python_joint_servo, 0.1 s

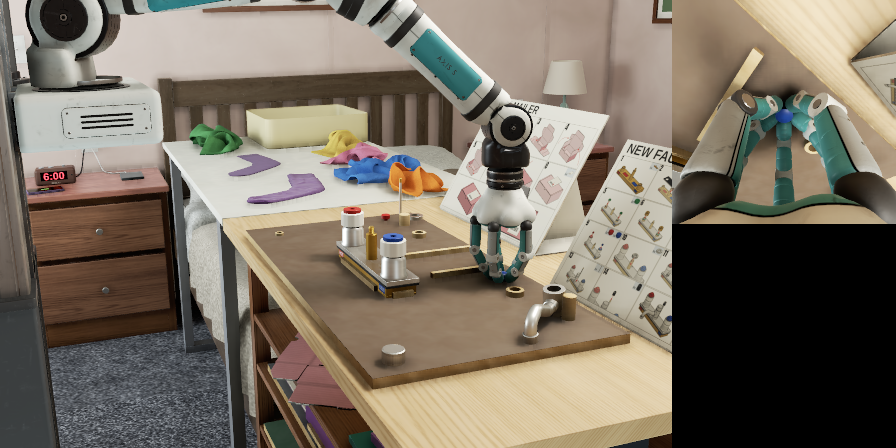R joints 17 73 60 0 46 90, 704 -193 32, 0 0 -100, -29 -96 0, 16, tips 0 -16 147, 16 -5 148, 9 13 147, -9 12 147, -15 -5 147. Torso joints 836. Base. Camera 5 -1262 457, 34 90 -26, 93 -36 -2
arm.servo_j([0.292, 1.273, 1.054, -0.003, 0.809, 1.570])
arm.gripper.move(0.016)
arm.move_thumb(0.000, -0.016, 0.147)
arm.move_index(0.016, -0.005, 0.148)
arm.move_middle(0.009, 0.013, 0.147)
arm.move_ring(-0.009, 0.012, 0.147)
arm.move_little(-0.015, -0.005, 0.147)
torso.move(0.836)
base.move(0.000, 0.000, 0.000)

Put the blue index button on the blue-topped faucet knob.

arm.servo_j([0.292, 1.245, 1.079, -0.003, 0.811, 1.569])
arm.gripper.move(0.001)
arm.move_thumb(0.000, -0.012, 0.145)
arm.move_index(0.008, -0.003, 0.144)
arm.move_middle(0.007, 0.009, 0.145)
arm.move_ring(-0.006, 0.008, 0.144)
arm.move_little(-0.007, -0.003, 0.144)
